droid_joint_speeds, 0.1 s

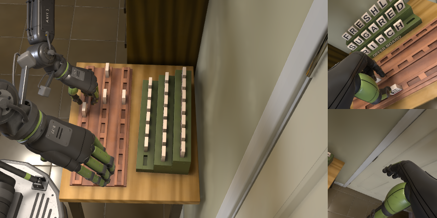R joints 106 46 -73 116 78 -98 67, 453 -157 489, 0 0 -100, 100 0 0, 96, tips 15 -12 123, 21 106 124, 4 106 125, -13 107 122, -28 104 102. L joints 57 62 -108 129 4 -69 102, 347 237 87, 1 0 -100, -99 -12 -1, 13, tips 15 -27 124, 15 -67 126, 6 -43 74, -10 -40 66, -22 -40 59. Torso joints 450. Base. Camera 614 -509 1235, -2 55 -83, 99 13 6

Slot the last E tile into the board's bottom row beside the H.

[0.00, 0.00, 0.00, 0.00, 0.00, 0.00, 0.00, 0.00, 0.000, 0.000, 0.000, 0.000, 0.000, 0.000, 0.000, 0.000, 0.000, 0.000, 0.000, 0.000, 0.000, 0.000, 0.000, -0.12, 0.03, -0.05, -0.06, -0.18, 0.07, 0.09, 0.87, 0.000, 0.000, 0.000, 0.000, 0.000, 0.000, 0.000, 0.000, 0.000, 0.000, 0.000, 0.000, 0.000, 0.000, 0.000, 0.000, 0.000, 0.000, 0.00]
